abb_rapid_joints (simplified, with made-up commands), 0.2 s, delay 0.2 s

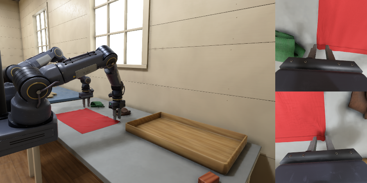R joints -2 69 16 69 -44 55 -52, 579 -75 835, 0 0 -100, 100 1 0, 30. L joints 17 58 0 68 -26 50 -91, 579 350 836, 0 0 -100, -100 0 0, 30. Torso joints 570. Base. Camera -101 -921 1208, 71 68 -17, 70 -72 3
T_ROB_R: MoveAbsJ [-1.6,69.0,16.4,69.2,-44.2,55.0,-52.3], v10, fine, tool0;
T_ROB_R: g_MoveTo 29.6;
T_ROB_L: MoveAbsJ [17.5,58.2,0.5,67.9,-25.5,50.4,-91.3], v10, fine, tool0;
T_ROB_L: g_MoveTo 29.7;
Set_torso [570.2];
Set_base [0.0,0.0,0.0];

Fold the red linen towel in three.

T_ROB_R: MoveAbsJ [-2.0,68.3,16.7,67.9,-43.4,56.9,-52.3], v30, fine, tool0;
T_ROB_L: MoveAbsJ [16.8,57.9,0.7,66.3,-25.1,52.4,-91.0], v40, fine, tool0;
Set_base [0.1,0.1,0.0];
